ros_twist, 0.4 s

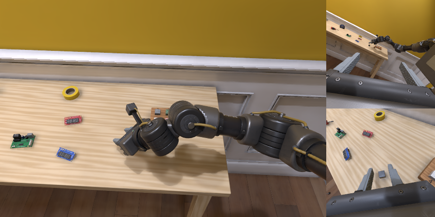R 588 -624 56, 60 -42 -68, -57 -82 0, 40. L 451 115 268, 5 -100 -7, -97 -7 22, 110. Camera 444 -229 672, 3 -64 -76, -100 -5 1

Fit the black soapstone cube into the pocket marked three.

right_twist: {linear: {x: 0.002, y: 0.001, z: -0.003}, angular: {x: 0.00, y: -0.01, z: -0.02}}
right_gripper: {position: 0.040}
left_twist: {linear: {x: 0.000, y: 0.000, z: 0.000}, angular: {x: 0.00, y: 0.00, z: 0.00}}
left_gripper: {position: 0.110}
